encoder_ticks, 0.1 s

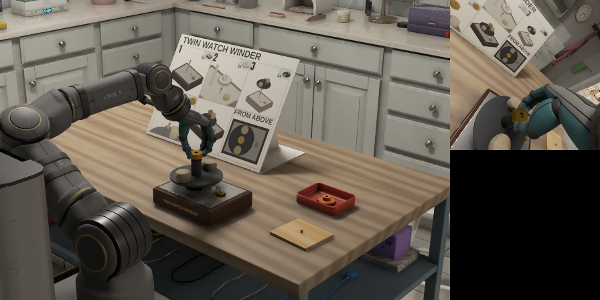R joints 80 -62 79 102 54 58 11, 470 211 126, 0 0 -100, 96 -27 0, 21, tips 9 23 104, 20 57 105, 6 57 105. Torso joints 475. Base. Camera -614 -857 732, 69 62 -37, 67 -74 0
2960,1339,2943,3210,2659,2703,2178,21,9,23,104,20,57,105,6,57,105,475,0,0,2048

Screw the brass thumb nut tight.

2965,1322,2938,3198,2650,2722,2219,7,20,52,92,18,42,100,5,42,99,475,0,0,2048
